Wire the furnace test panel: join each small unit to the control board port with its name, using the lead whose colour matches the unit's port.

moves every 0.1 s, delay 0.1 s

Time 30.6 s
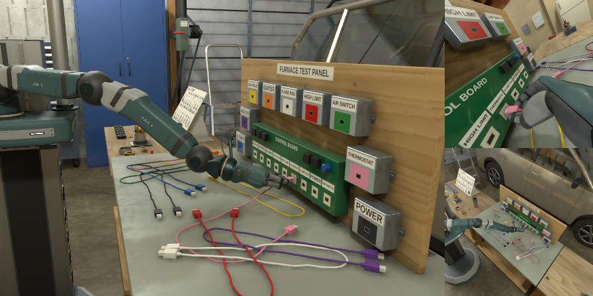C514 R541585499588529537537504407004t515533624i516560625m507545563e411527527

hold
R504499505
R504499505
hold
hold
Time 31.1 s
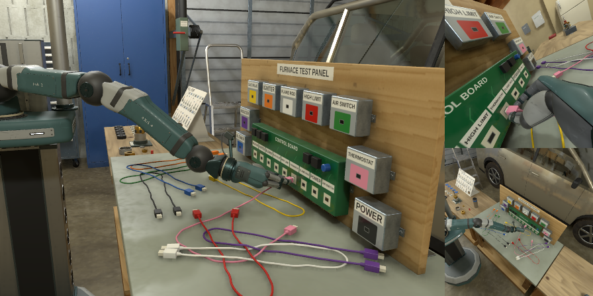C514 R542585499588529537538504407004t515533624i516560625m507545563e411527527

R503498507t505529488i505472487m500500501
R502496509t508541477i509460476
Rt508542477i509459475
R503498508
R504499509m500500499
R505499511499499499500
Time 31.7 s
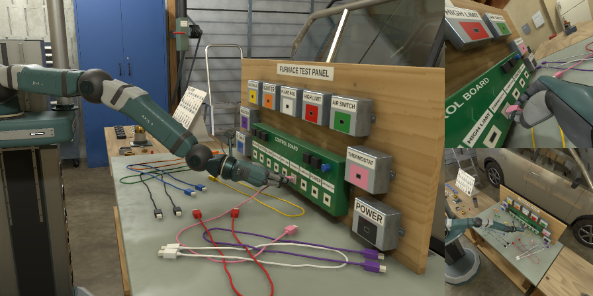C514 R541585500588529537538504407003t516535624i515561625m507545564e411526527

R506499512
R507500512500498500500
R508500513t505540477i509457474
R510500515
R511500515
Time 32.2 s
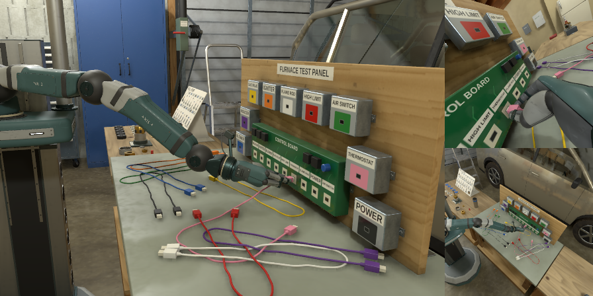C514 R542585500588529538538504408002t515536623i515562626m507545563e411527528

R511500514
R511501514
R510501514
R507503511
R509503508t507535479i510452473
